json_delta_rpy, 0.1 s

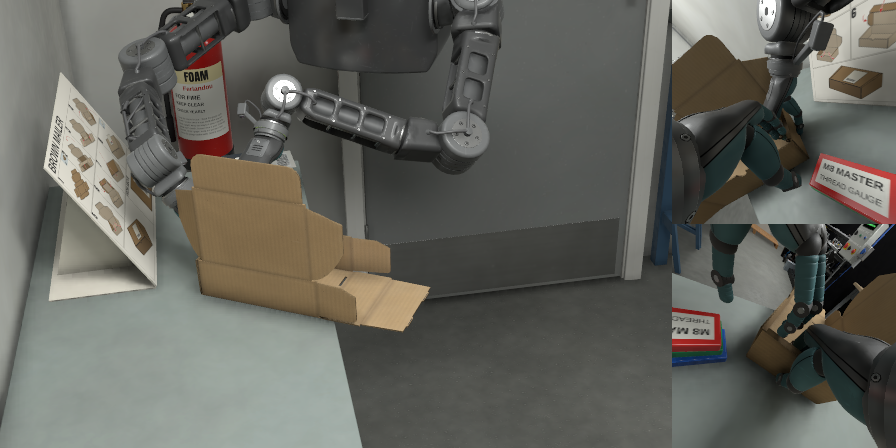R 642 -97 842, 0 -1 -100, 5 100 -1, 6, tips 16 43 123, 21 64 125, 4 64 123, -12 65 121. L 559 -72 901, 18 -3 -98, -98 9 -18, 67, tips 15 -6 124, 21 -88 125, 4 -88 125, -13 -89 122. Base. Camera 2157 675 1897, -81 -29 -51, -31 95 -5

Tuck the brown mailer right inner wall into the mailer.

{"right": {"position": {"x": -0.1, "y": 0.2, "z": 0.5}, "grip": 0.05, "thumb": {"thumb_x": 0.1, "thumb_y": -2.6, "thumb_z": 0.5}, "index": {"index_x": 0.0, "index_y": 2.0, "index_z": 0.5}, "middle": {"middle_x": 0.1, "middle_y": 1.0, "middle_z": 0.1}, "ring": {"ring_x": 0.0, "ring_y": 1.1, "ring_z": 0.5}}, "left": {"position": {"x": 0.6, "y": 0.5, "z": 7.1}, "grip": 0.59}}
